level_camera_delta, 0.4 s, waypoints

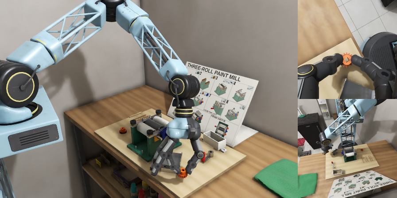R 80 628 822, -7 93 -36, -99 -11 -11, 14, tips 0 -21 175, 30 102 173, 0 17 177, -30 98 175. Base. Camera 720, -2 41 91, 100 6 0

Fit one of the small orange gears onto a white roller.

R489458541553495533486t500519492i500496502m500470485r500497501 B500500500
